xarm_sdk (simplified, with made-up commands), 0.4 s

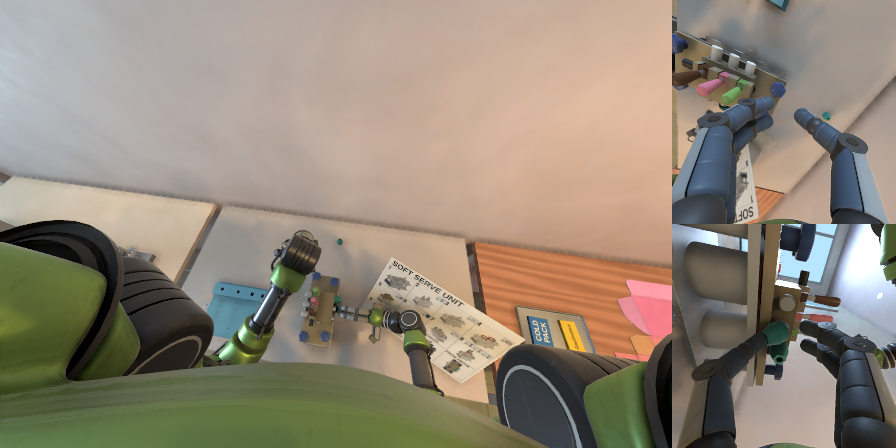R 241 7 123, 0 100 3, -26 -3 97, 37, tips 0 -29 146, 12 25 147, -12 25 146. L 352 148 270, 1 0 -100, 94 34 1, 22, tips 0 20 146, 12 -19 146, -12 -19 147. Base. Camera 97 11 975, 50 8 -86, 16 -99 0
right.set_servo_cartesian([241.4, 7.0, 122.5, 88.4, 14.9, 179.3])
right.set_gripper_position(248)
right.move_thumb(0.0, -28.5, 145.9)
right.move_index(11.5, 25.2, 146.8)
right.move_middle(-11.5, 25.5, 146.5)
left.set_servo_cartesian([351.9, 147.6, 270.2, 179.7, 0.1, 109.6])
left.set_gripper_position(149)
left.move_thumb(0.0, 20.1, 145.7)
left.move_index(11.5, -19.1, 146.3)
left.move_middle(-11.5, -19.0, 146.6)
base.move(0.0, 0.0, 0.0)

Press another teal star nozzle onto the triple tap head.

right.set_servo_cartesian([240.4, 6.7, 127.4, 88.3, 15.0, 179.3])
right.set_gripper_position(256)
right.move_thumb(0.0, -29.1, 146.0)
right.move_index(11.5, 25.4, 146.9)
right.move_middle(-11.5, 25.6, 146.4)
left.set_servo_cartesian([352.1, 147.6, 270.3, 179.7, 0.2, 109.6])
left.move_index(11.5, -19.2, 146.3)
left.move_middle(-11.5, -19.1, 146.5)
